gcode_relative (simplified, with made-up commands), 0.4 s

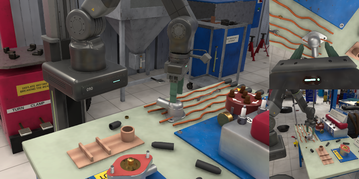R 456 99 81, 0 -1 -100, 42 -91 1, 71. Camera 1006 -579 465, -69 61 -39, 66 75 1

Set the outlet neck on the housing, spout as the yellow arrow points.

G91 G1 X0.2 Y-0.5 Z-20.7
